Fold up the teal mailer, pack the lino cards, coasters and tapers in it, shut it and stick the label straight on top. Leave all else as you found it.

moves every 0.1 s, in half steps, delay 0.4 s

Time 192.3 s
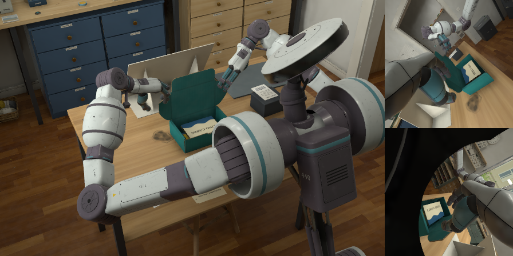C538 R530751652458591503458483411053t521521654i530594655m506594654e644763633 L456752617514592536411527464052t521478653i530406654m506406654e420762495

R506488534 L499488515505534507500
R497490527e491482512 L498488513505534509500
R478496516 L496488514505536509500
R463502504 L503490520505534507500
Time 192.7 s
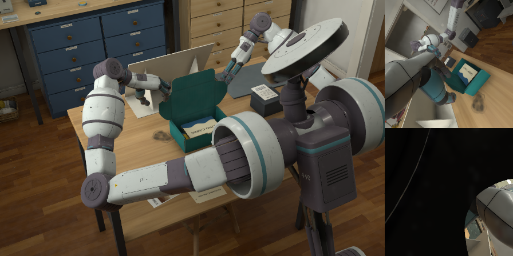C538 R533748660458591502457483411053t521521654i530594655m506594654e643759635 L456749620518591536403523490052t521478653i530406654m506406654e421760507

R455506499 L526498544504520505500
R458504500 L546506564
R475502500 L538508548
R492502501
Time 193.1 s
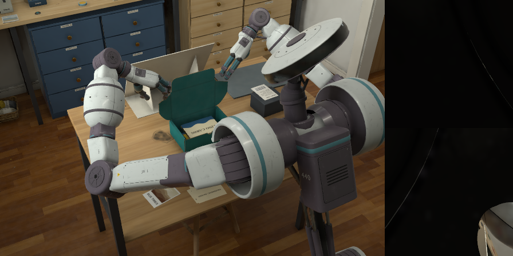C538 R529747664458591502458483411053t521521654i530594655m506594654e639757637 L456747623523591535403518517052t521478653i530406654m506406654e423757519

hold
L499500496500500500500
L500500500
hold
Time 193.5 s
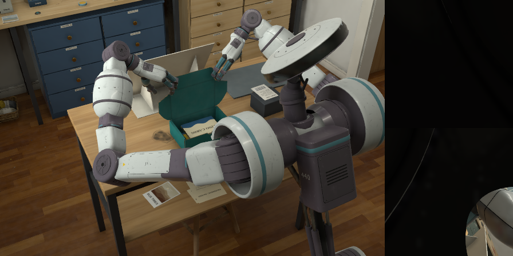C538 R523748664458591502457483411053t521521654i530594655m506595654e634757638 L462748633523591535403517520052t521478653i530406654m506406654e427757529

hold
hold
R502498499
hold
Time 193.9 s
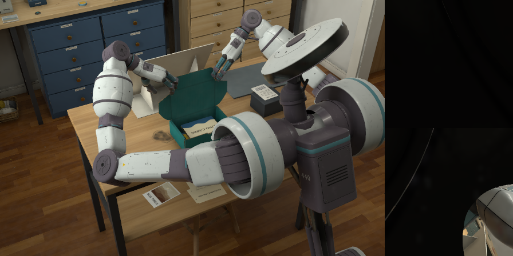C538 R523748664458591503457483411053t521521654i530594655m506595654e634757638 L462748632523591535403517520052t521478653i530406654m506406654e427757529

hold
hold
R492528496500502500500 L508528504500496500500
R484554491500506500500 L517554507502494499500
